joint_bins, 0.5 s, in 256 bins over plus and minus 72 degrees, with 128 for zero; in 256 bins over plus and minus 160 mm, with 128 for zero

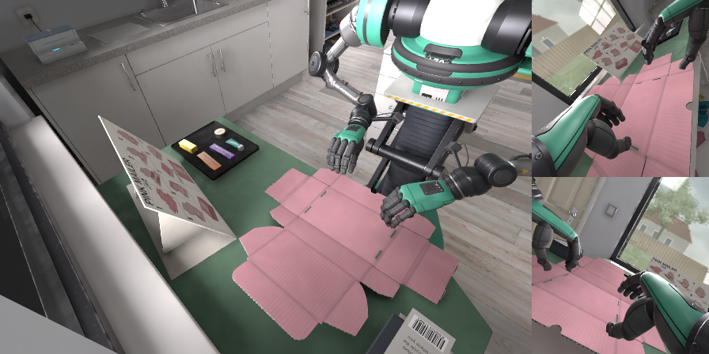R joints -1 45 -48 137 -47 -53 83, 397 -69 74, 58 23 -78, 80 2 60, 60, tips 15 10 125, 21 84 125, 4 84 125, -12 85 122, -28 87 109. L joints 49 66 -69 124 42 -28 22, 455 105 62, 23 -20 -95, -66 69 -30, 30, tips 15 -25 124, 21 -69 125, 4 -69 125, -12 -70 122, -28 -72 110. Torso joints 229. Base. Camera 940 192 643, -46 -53 -71, -69 72 -9

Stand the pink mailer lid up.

143 127 145 122 177 122 134 158 128 128 128 128 128 128 128 128 128 128 128 128 128 128 128 63 122 161 144 22 132 202 79 128 128 128 128 128 128 128 128 128 128 128 128 128 128 128 128 128 128 128
